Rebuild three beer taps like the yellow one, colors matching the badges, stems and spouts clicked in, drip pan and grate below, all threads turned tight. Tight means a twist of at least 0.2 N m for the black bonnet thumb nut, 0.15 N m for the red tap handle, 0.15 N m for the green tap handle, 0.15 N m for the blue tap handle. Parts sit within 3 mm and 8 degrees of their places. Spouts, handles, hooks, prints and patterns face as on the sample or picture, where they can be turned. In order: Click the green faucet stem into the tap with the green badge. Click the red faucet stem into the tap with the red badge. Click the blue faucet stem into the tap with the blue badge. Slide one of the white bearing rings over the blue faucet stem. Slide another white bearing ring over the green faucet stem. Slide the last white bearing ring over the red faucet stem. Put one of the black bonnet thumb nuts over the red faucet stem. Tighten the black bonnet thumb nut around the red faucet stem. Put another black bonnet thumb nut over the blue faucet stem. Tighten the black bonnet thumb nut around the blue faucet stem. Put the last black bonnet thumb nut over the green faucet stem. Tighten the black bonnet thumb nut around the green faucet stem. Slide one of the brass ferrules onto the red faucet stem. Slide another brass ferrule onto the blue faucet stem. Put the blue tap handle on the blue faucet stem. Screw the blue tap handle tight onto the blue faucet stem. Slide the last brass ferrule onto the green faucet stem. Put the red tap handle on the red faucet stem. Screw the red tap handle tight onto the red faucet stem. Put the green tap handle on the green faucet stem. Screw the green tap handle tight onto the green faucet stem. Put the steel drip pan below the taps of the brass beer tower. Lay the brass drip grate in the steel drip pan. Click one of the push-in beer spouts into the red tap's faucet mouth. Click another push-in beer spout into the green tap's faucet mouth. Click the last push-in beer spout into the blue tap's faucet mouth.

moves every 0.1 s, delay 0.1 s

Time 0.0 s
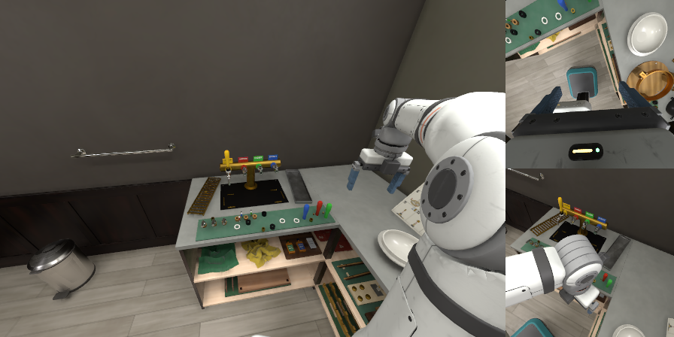C532 R594585353500600499599500487110e552521272

hold
R500497500
R500490500e500491500
R500484500e500482500
R500482500e500479500
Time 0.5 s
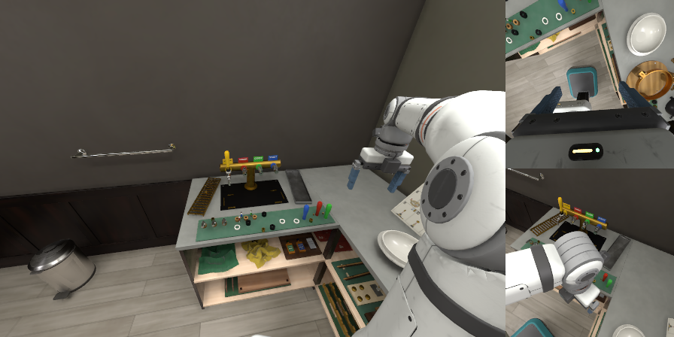C532 R594584353500600499599500487110e552522271

R500487500e500485500
R500494500
hold
hold
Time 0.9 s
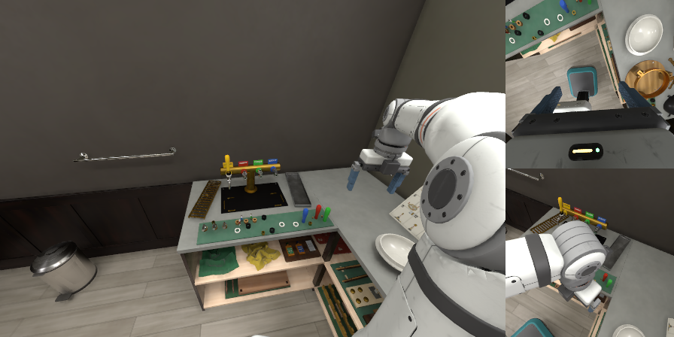C532 R594585353500600499599500487110e552521272

hold
R500499500
B502500500
B508500501
B516500503
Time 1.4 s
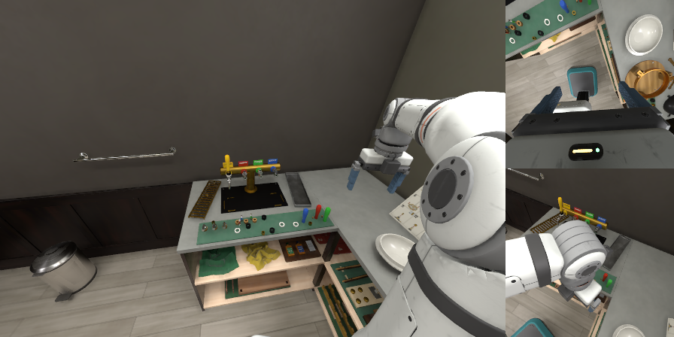C532 R594584353500600500599500487110e552521272

B524500505
B531500507
B538501510
B543501513
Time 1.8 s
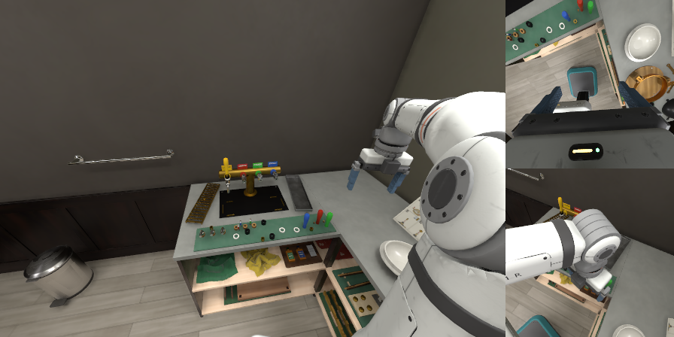C532 R594584353500600500599500487110e551521270

B546501512
B548501512
B549501513
B549501512
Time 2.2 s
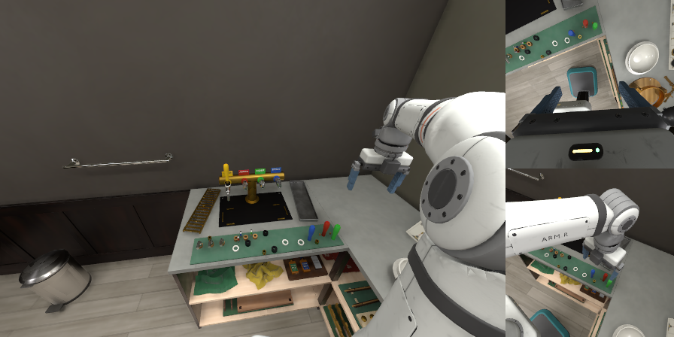C532 R594584353500600499599500487110e552521272

B546501511
B542502510
B537502508
B531502505
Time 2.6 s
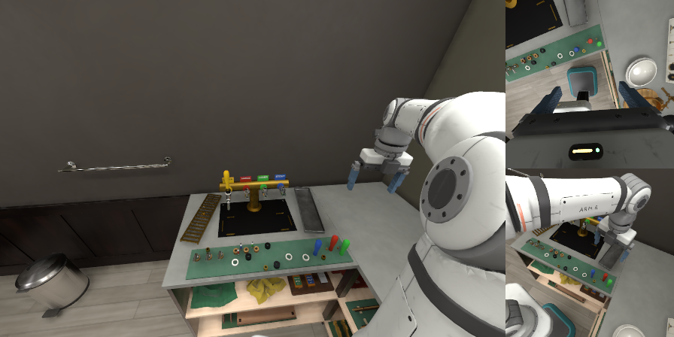C532 R594584353500600499599500487110e551521269

B523503502
B515503500
hold
hold
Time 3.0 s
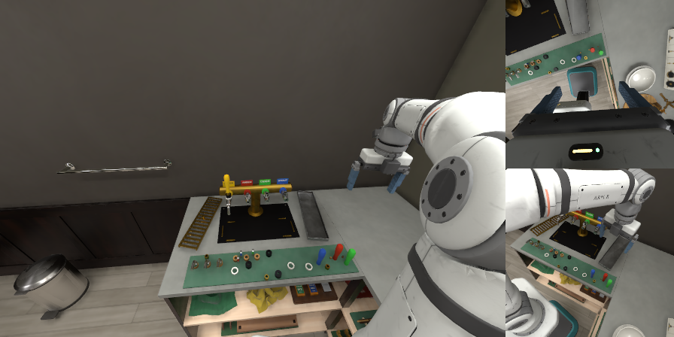C532 R594585353500600499599500487110e552521271

hold
hold
hold
hold
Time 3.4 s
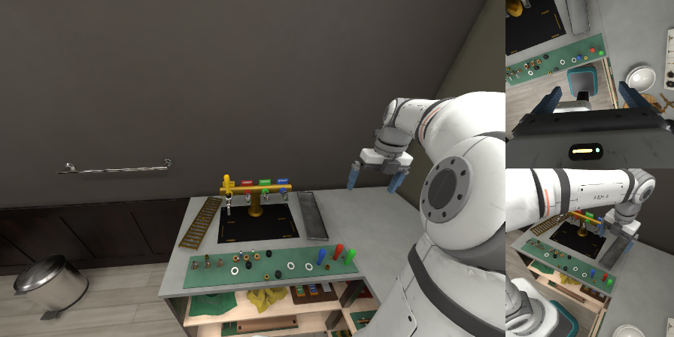C532 R594584353500600499599500487110e552521271

hold
R495504501500500500460 B500500500
R489511502500499500460
R480520503500499500460
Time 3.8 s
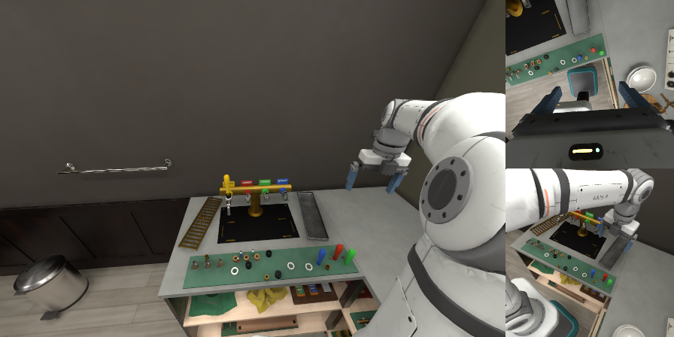C532 R593586354500600499599500487106e551521271

R471528504500499500460
R463535505500498500460
R459539506500498500460
R458541506500498500460
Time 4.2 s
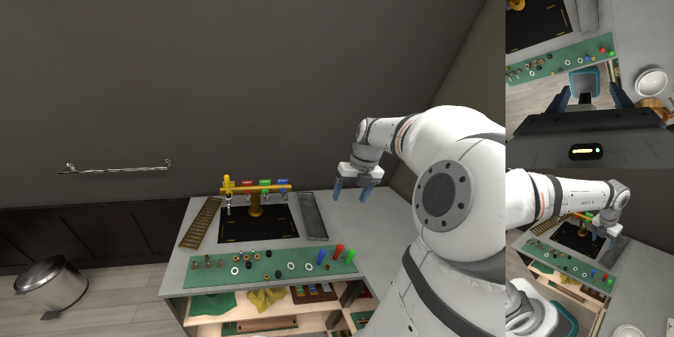C532 R580599356500600499599500490070e549521271

R458541506500498500460
R458541507501498501465
R458541506501498501500
R458542506500498501500
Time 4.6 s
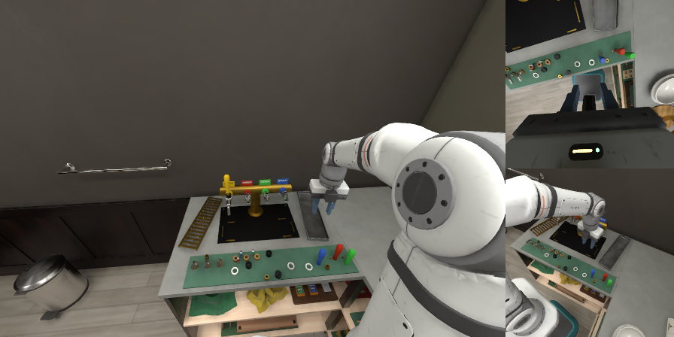C532 R562617358500600499600500493034e547521274

R458541506500498500500
R458542507500498500500
R458541506501498501500
R458541506501498501500
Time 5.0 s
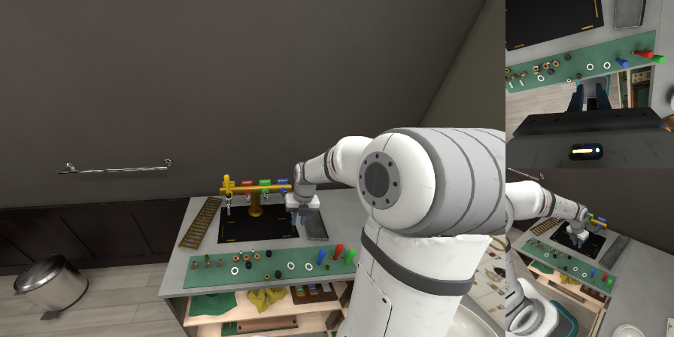C532 R542637361501600499600499496022e543524286

R458541506500498501500
R458541507500498500500
R458542507500498500500
R458541506500498501500
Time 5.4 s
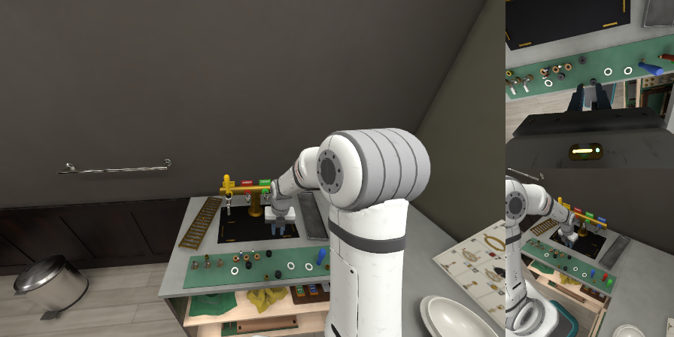C532 R526652363501600499600499498022e538528296

R459540506501498501500
R462537506501498501500
R467533505
R476524504500499500500
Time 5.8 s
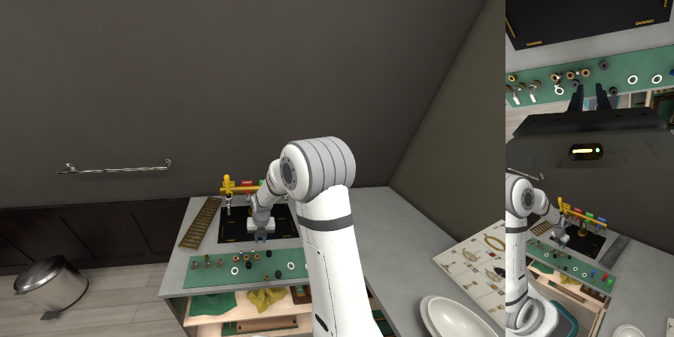C532 R509669366501600500600499501022e527537310

R485514502500499500500
R493506501
hold
hold
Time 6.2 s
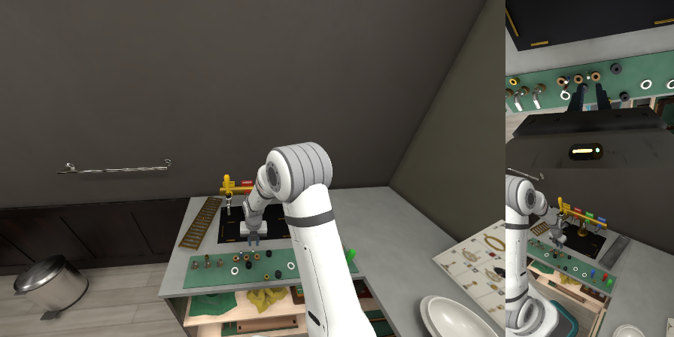C532 R504675367501600500600499502022e522541315

hold
R500506500
R499514501
R499523502
R498527502
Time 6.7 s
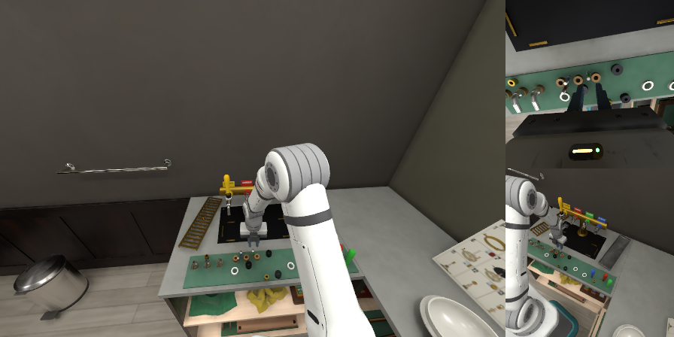C532 R503677367501600500600499502022e521543317

R499528501
R500525500
R500520500
R500515500
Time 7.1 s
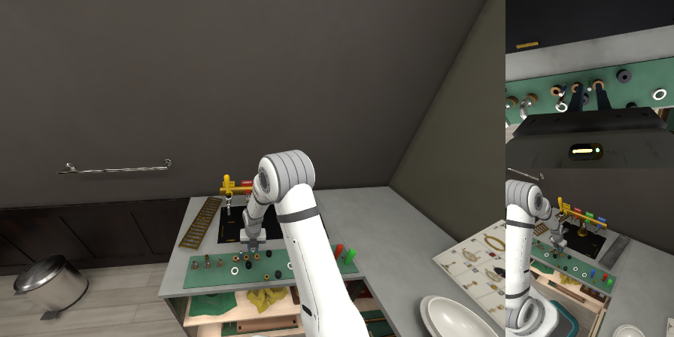C532 R503690368501600499600499502022e518551325

R500509500
hold
hold
R500499500500500500478
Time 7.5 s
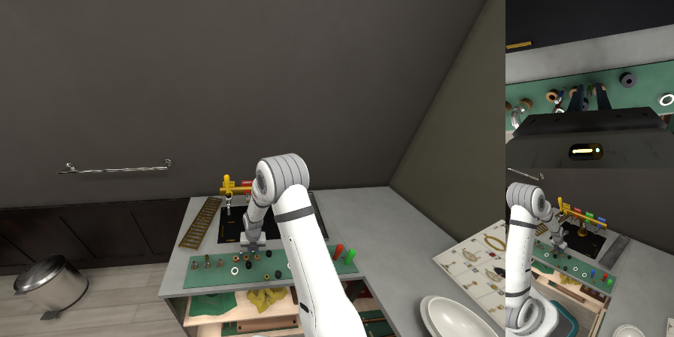C532 R503693368501600500600499502022e518553326

hold
hold
hold
hold
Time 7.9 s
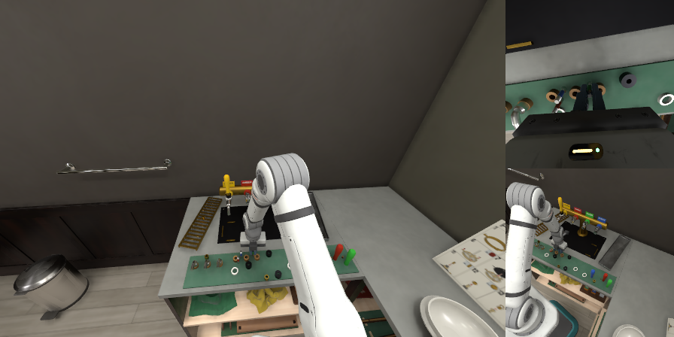C532 R503693368501600500600499502008e518553326

hold
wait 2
R500493500
R500485500
R502472504
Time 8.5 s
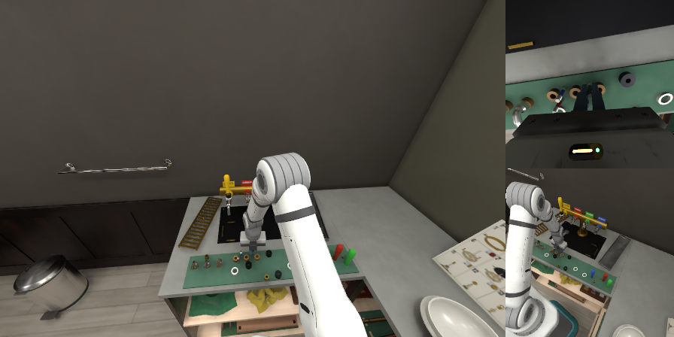C532 R503690368501600500600499502008e518551325

R504461510500499500500
R508457523
R511458534500499500500
R513460541500499500500
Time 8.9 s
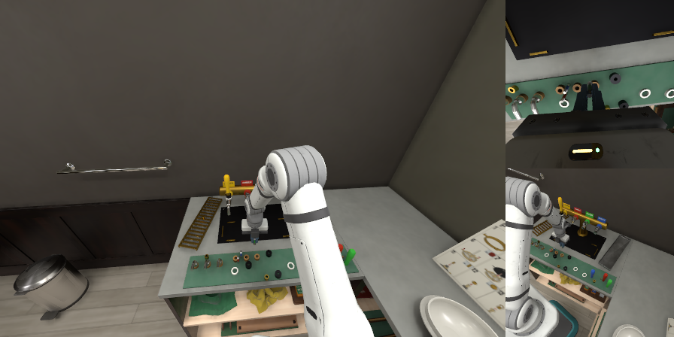C532 R505675375500600500600500503008e522545320

R514461542500499500500
R515461542500498500500
R514461542
R514461542500499500500
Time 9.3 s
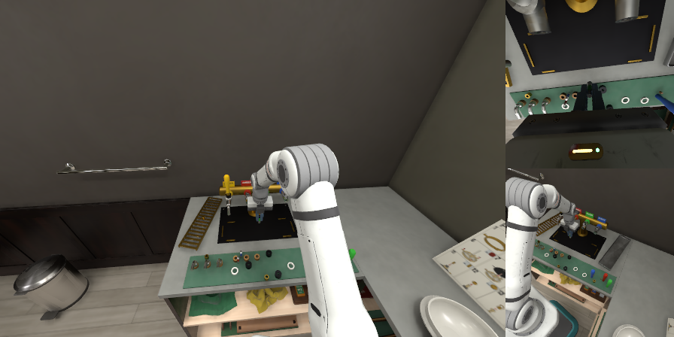C532 R511658393500600499600500506008e528544320

R514461542500499500500
R514461542
R514462541501498499500
R513468538
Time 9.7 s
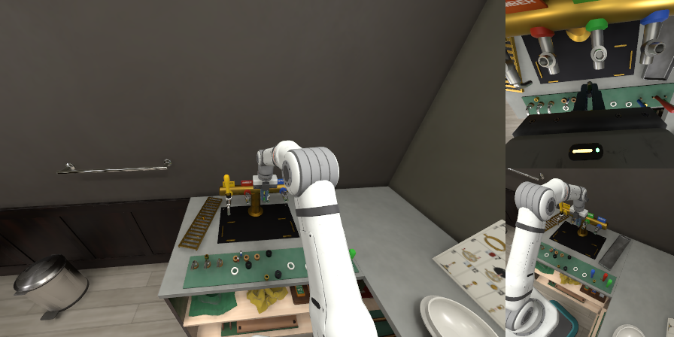C532 R517642411500600499600500507008e531548325

R512477534500499500500
R508494522
R503507510
R500508501
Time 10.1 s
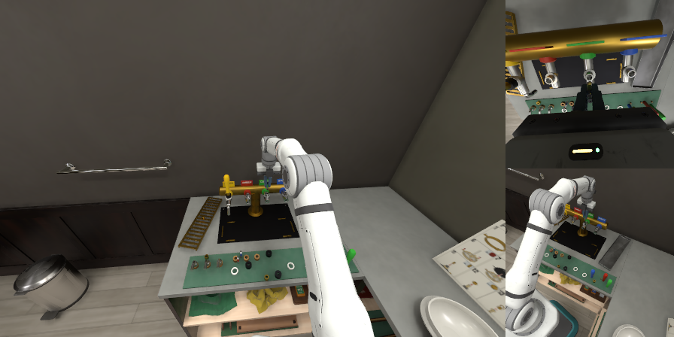C532 R521635422500600499600500509008e533556332

hold
hold
hold
R499504501
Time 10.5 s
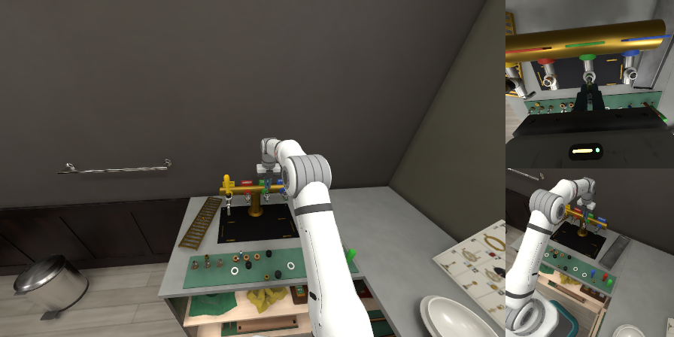C532 R522636423500600499600500509008e533557333

R499509501
R500512501
R500511500
R500511500
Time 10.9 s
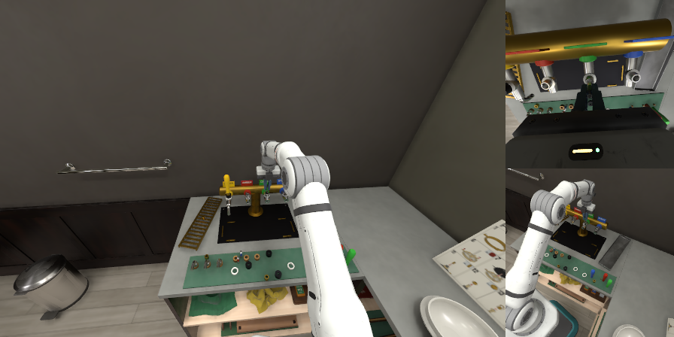C532 R521641423500600499600500509008e533558335

R500511500
R500511500
R500509499
R500508500
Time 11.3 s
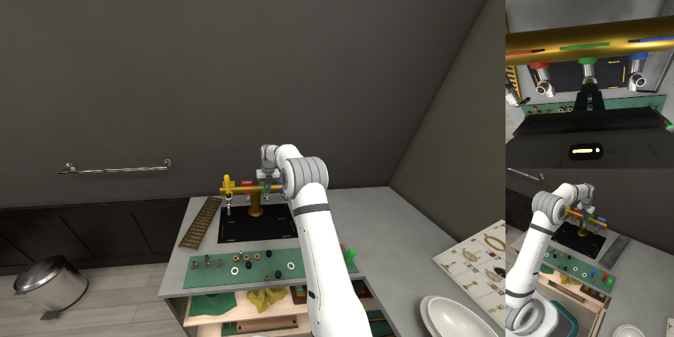C532 R521645423500600499600500509008e533559335

R500509500
hold
hold
R500506500
R500503500
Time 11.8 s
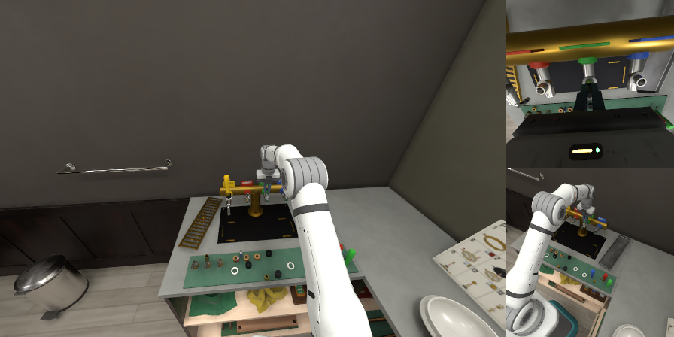C532 R521645424500600500600500509008e533559336

R500500500
R500498500
R500497500
hold
hold
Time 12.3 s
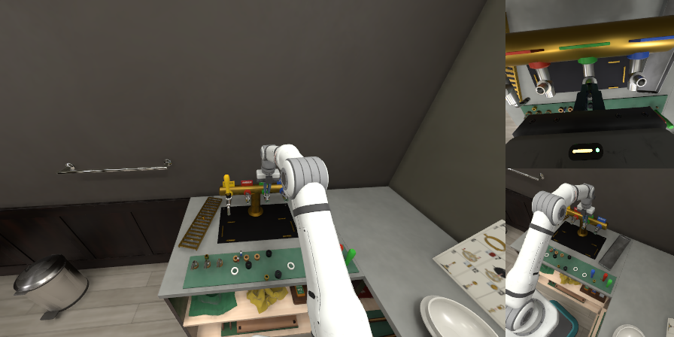C532 R521645423500600499600500509008e533559335

R500499500
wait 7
R500500500500500500511
hold
hold
hold
hold
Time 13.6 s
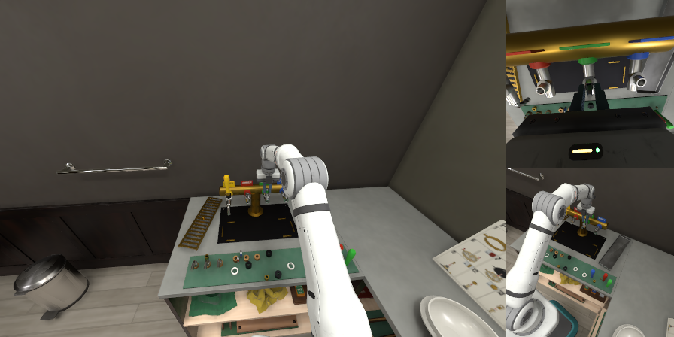C532 R521645423500600499600500509019e533559335

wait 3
R500491500
R499481498
R496469492
R491466483500500500503
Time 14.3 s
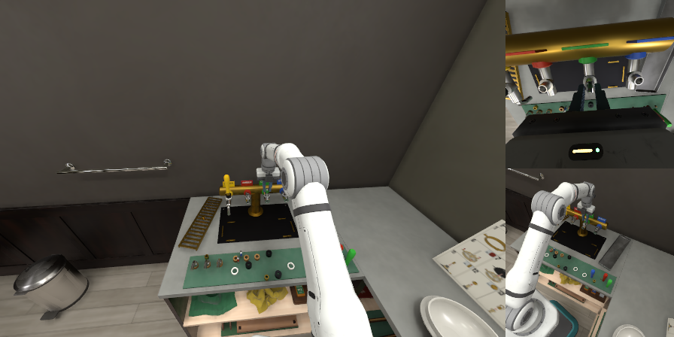C532 R521641423500600499600500509019e533558334

R483488469
R476516458
R474533454
R474536454
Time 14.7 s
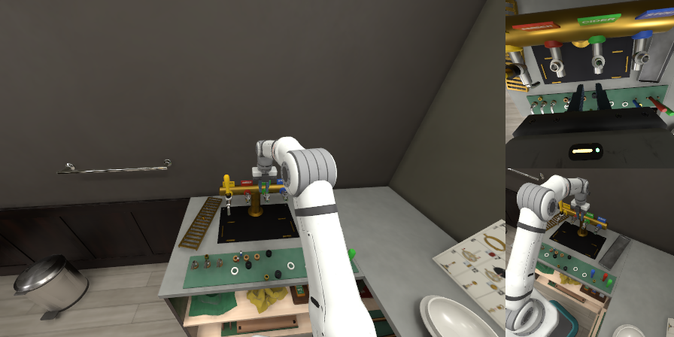C532 R515637411500600500600500508022e530548325

R475537454
R475537455
R474537455
R474536455
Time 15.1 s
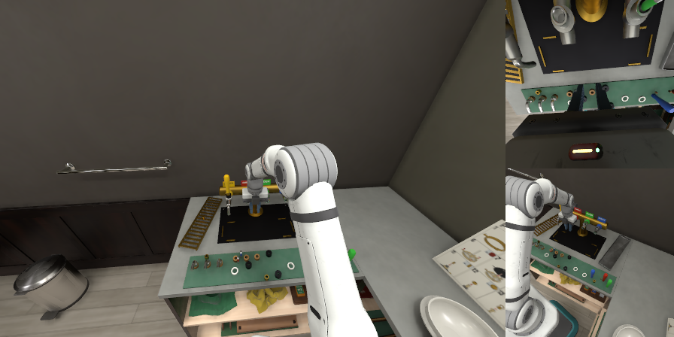C532 R504653392500600500600500509022e525543318

R475536454
R475536455
R476534458
R479530462
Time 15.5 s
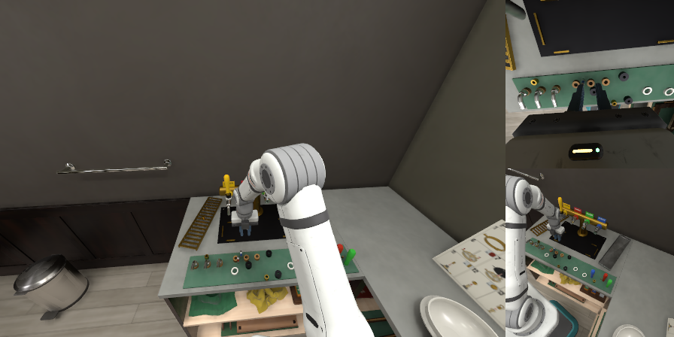C532 R493669372501600500600499509022e518542314

R485522472
R491514483
R496506493
hold
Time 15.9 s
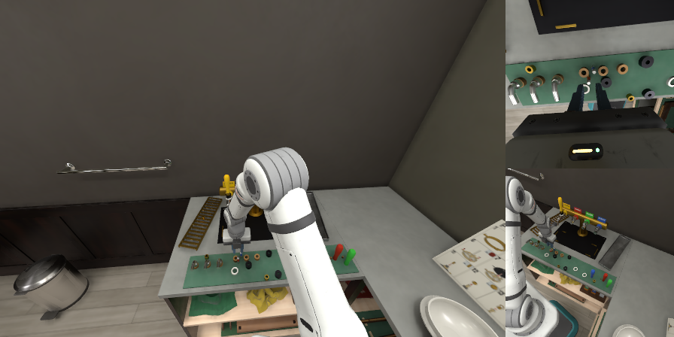C532 R486679360501600500600499509022e511544313

hold
R500500500
hold
R500502500
R500507500
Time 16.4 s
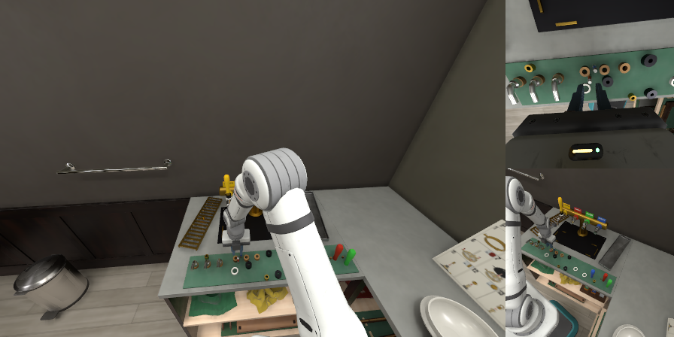C532 R486679359500600499600500509022e511544313

R500513500
R500518499
R500521499
R500522500
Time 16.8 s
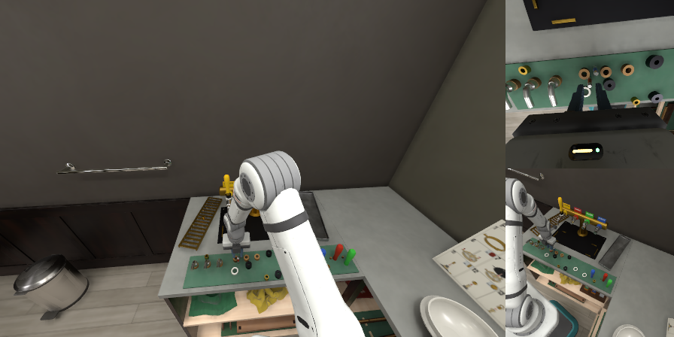C532 R486685359500600499600500509022e510547316

R500519500
R500515500
R500509500
hold
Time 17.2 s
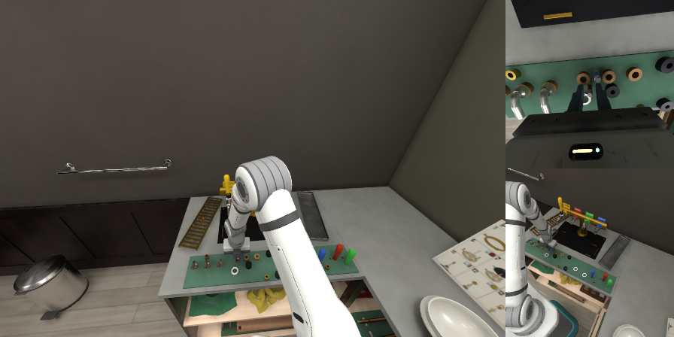C532 R486693359500600499600500509022e507552321

hold
R500500500500499500478
hold
R500500500500500500500
hold
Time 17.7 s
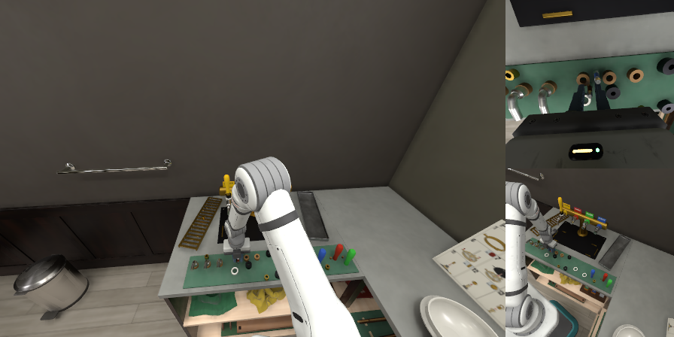C532 R486694359500600499600500509010e507553321

hold
hold
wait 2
R500493500
R500484501
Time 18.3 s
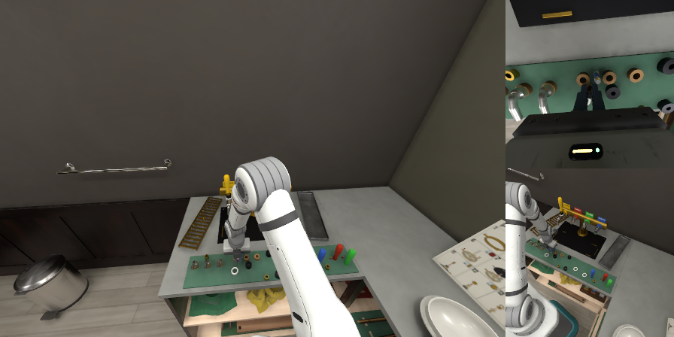C532 R486693359500600499600500509008e507552321

R501470505
R502460513
R505457526
R507459539
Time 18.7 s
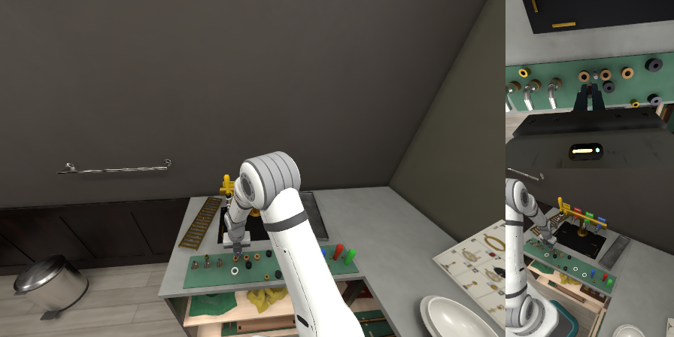C532 R486682362500600500600500509008e511547316

R508461546
R508461547
R508461546
R507461546
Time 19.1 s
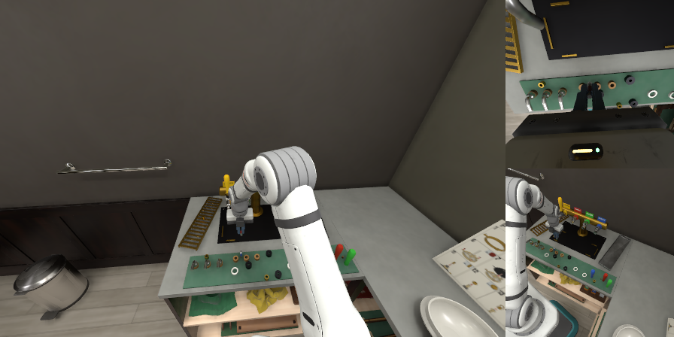C532 R489665380500600499600500509008e517545317

R507461547
R508462547
R508462546
R508463546
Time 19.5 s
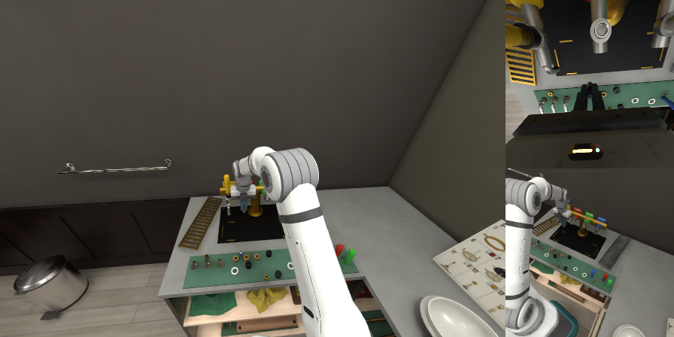C532 R492648400500600499600500509008e520548322

R507468543
R506477538
R503493525
R501507511
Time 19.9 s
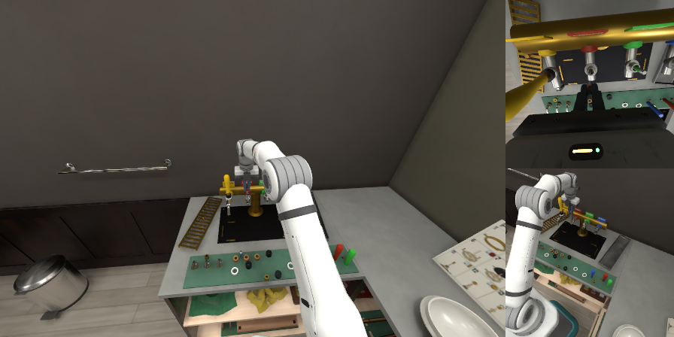C532 R496635418500600499600500509008e521557331

R500508502
R500503500
hold
hold
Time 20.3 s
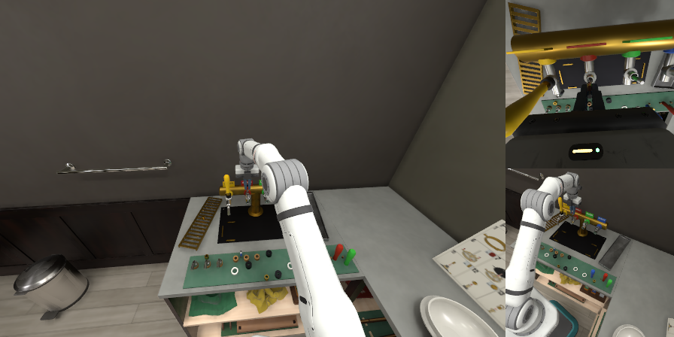C532 R496637421500600499600500509008e521560334

R501505500
R501509500
R501511500
R500510500
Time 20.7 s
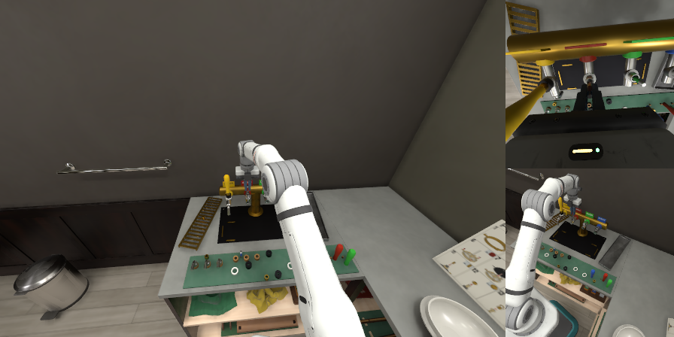C532 R496639421500600499600500509008e521561334

R500511499
R500512499
R500511500
R500509500
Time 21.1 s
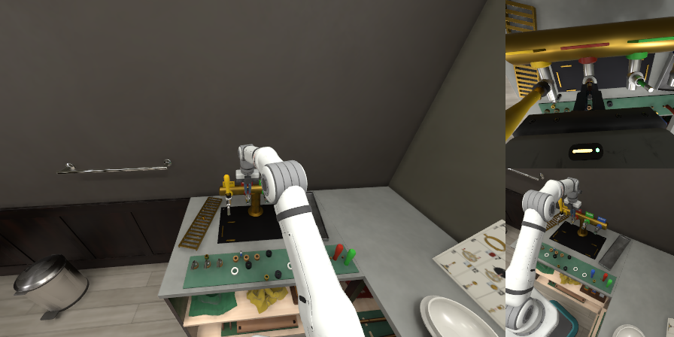C532 R496644421500600499600500509008e521562335

R500508500
R500510500
hold
hold
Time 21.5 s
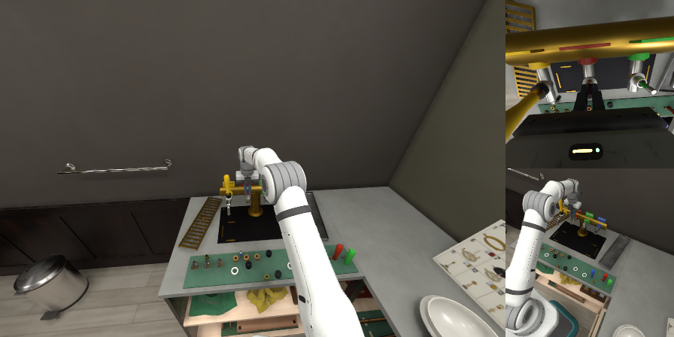C532 R496645422500600500600500509008e520563336

R500507499
R500504499
R500501499
R500498499
hold
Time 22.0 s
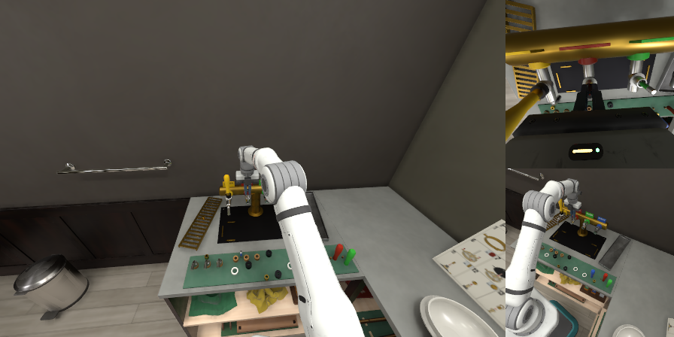C532 R496645421500600500600500509008e520562335

R500497499
hold
hold
R500499499
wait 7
R500499499500500500511
hold
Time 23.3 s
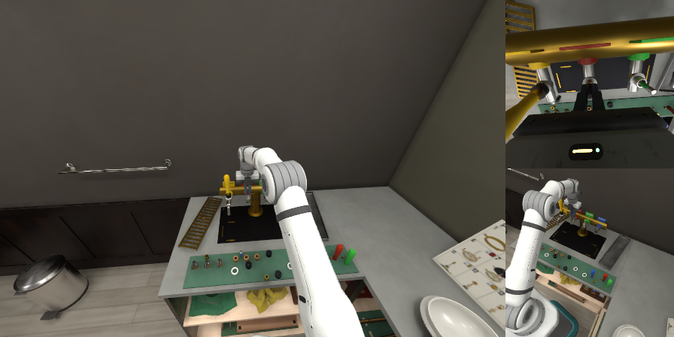C532 R496645421500600500600500509008e520562335

hold
R500500500
hold
hold
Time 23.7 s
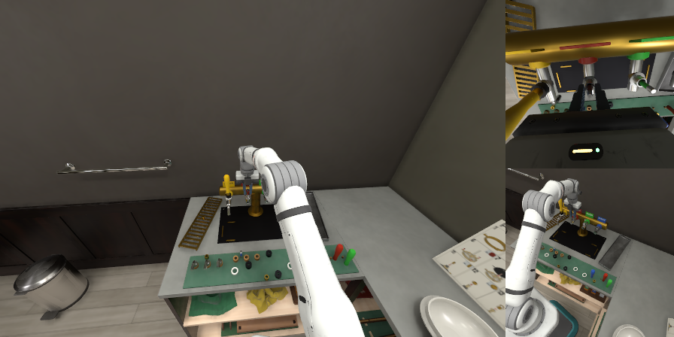C532 R496645421500600500600500509019e520562335

hold
R500491500
R500481498
R499470490
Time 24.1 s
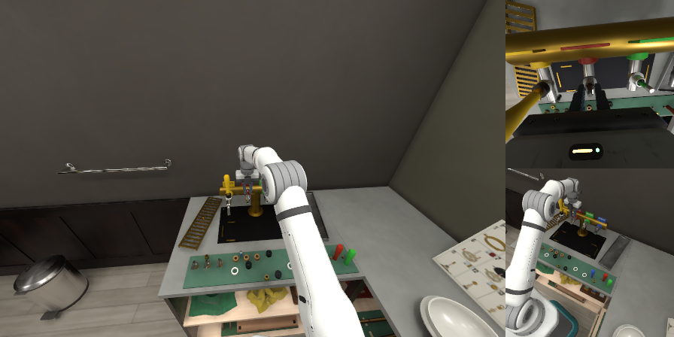C532 R496643421500600500600500509019e521562335

R498468480500500500503
R495491466
R494521455
R493538450
